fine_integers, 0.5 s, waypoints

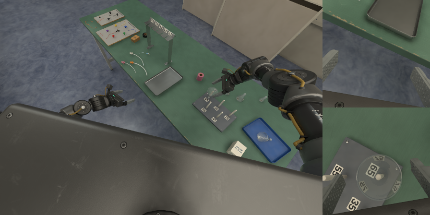R 650 -228 123, -3 51 -86, 100 5 0, 100. L 471 343 103, 71 -37 -59, -42 -91 7, 110. Base. Camera 110 14 799, 43 10 -90, 23 -97 0
64952,-22808,12291,-18625,-19627,-5071,9962,47114,34314,10316,25494,-5130,12593,11000,0,0,0

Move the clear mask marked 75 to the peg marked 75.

65038,-22738,8974,-18733,-19680,-4977,9962,47141,34335,10293,25489,-5132,12587,11000,4,0,3
